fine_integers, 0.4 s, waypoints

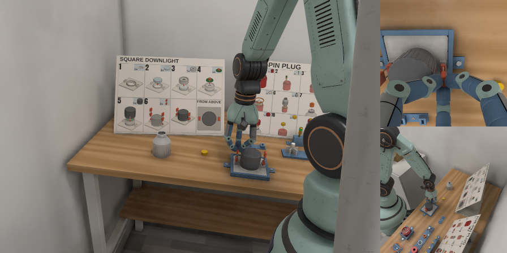R 253 -155 72, 0 0 -100, 100 -2 0, 3, tips 0 -9 146, 9 5 146, -8 4 146. Base. Camera -69 547 497, 53 -73 -43, -79 -61 5
25335,-15471,7216,22458,21950,47,264,0,-937,14588,882,479,14576,-759,395,14579,0,0,0

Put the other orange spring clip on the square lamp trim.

25332,-15469,7115,22479,21982,-23,731,0,-1283,14602,1162,651,14592,-1037,566,14601,-42,17,0
